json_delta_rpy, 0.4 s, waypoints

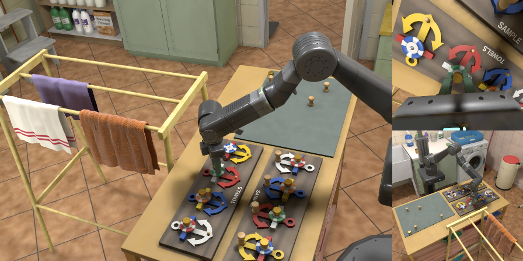R 687 186 66, 0 0 -100, -62 79 0, 24. Base. Camera 199 1127 1109, 39 -67 -64, -90 -41 -12

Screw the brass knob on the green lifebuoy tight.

{"arm": {"rotation": {"roll": -0.1, "pitch": 0.1, "yaw": -6.4}, "grip": 0.36}, "base": {"forward": 0.3, "left": -0.8, "turn_left": 0.0}}
